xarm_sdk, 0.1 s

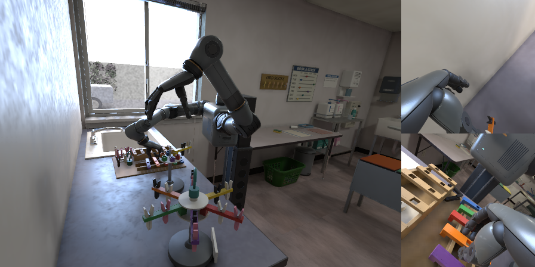R 469 117 49, -7 -2 -100, -98 -20 7, 22, tips 16 28 124, 25 66 125, 6 66 124, -13 40 66. L 440 606 415, 0 0 -100, -100 0 0, 96, tips 17 13 122, 29 -106 123, 6 -107 125, -18 -107 121. Base. Camera 503 1210 535, -25 -93 -28, -97 25 6
right.set_servo_cartesian([469.0, 117.3, 49.0, 176.0, -0.1, -78.2])
right.set_gripper_position(197)
right.move_thumb(16.4, 27.6, 123.7)
right.move_index(25.3, 66.5, 124.6)
right.move_middle(5.6, 66.3, 124.5)
right.move_ring(-13.1, 40.0, 66.4)
left.set_servo_cartesian([440.4, 605.9, 414.6, 180.0, 0.0, -90.0])
left.set_gripper_position(850)
left.move_thumb(16.9, 12.6, 122.0)
left.move_index(29.1, -106.0, 123.5)
left.move_middle(5.6, -106.9, 124.6)
left.move_ring(-18.0, -107.0, 121.0)
base.move(0.0, 0.0, 0.0)

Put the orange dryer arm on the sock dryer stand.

right.set_servo_cartesian([469.1, 117.6, 46.3, 176.0, -0.1, -78.5])
right.move_thumb(16.5, 27.7, 123.7)
right.move_index(25.5, 66.7, 125.1)
right.move_ring(-13.3, 40.1, 65.7)
